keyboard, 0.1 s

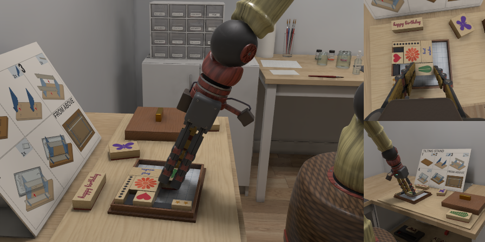R -10 362 668, -37 93 6, 15 0 99, 52. Camera 1216, 0 36 93, 100 -1 0

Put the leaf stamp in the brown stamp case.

> f2 x8
